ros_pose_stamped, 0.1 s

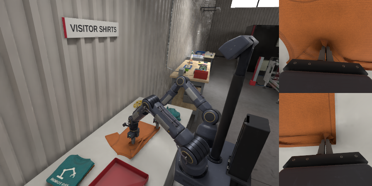R 497 -246 29, -1 0 -100, 6 -100 0, 3. L 556 55 24, 0 0 -100, 6 -100 0, 3. Base. Camera -31 853 889, 52 -76 -39, -82 -58 4
right_pose: {position: {x: 0.4967, y: -0.2464, z: 0.0292}, orientation: {x: 0.999, y: 0.032, z: -0.003, w: 0.001}}
right_gripper: {position: 0.0032}
left_pose: {position: {x: 0.5559, y: 0.0549, z: 0.0240}, orientation: {x: 1.000, y: 0.031, z: -0.002, w: 0.002}}
left_gripper: {position: 0.0034}
base: {forward: 0.0000, left: 0.0000, turn_left: 0.000}

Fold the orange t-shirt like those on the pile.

right_pose: {position: {x: 0.4958, y: -0.2462, z: 0.0313}, orientation: {x: 0.999, y: 0.032, z: -0.003, w: 0.002}}
right_gripper: {position: 0.0016}
left_pose: {position: {x: 0.5550, y: 0.0551, z: 0.0292}, orientation: {x: 1.000, y: 0.031, z: -0.002, w: 0.002}}
left_gripper: {position: 0.0008}
base: {forward: 0.0001, left: 0.0000, turn_left: 0.000}
